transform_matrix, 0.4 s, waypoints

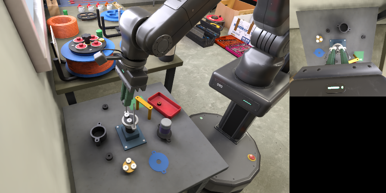R 609 -153 881, 18 -4 -98, -20 -98 0, 16. Base. Camera 818 179 1265, -47 -55 -69, -78 62 4
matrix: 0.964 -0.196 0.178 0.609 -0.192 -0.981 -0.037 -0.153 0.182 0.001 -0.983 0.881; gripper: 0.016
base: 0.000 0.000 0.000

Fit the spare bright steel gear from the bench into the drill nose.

matrix: 0.957 -0.234 0.174 0.582 -0.230 -0.972 -0.043 -0.143 0.179 0.002 -0.984 0.830; gripper: 0.000
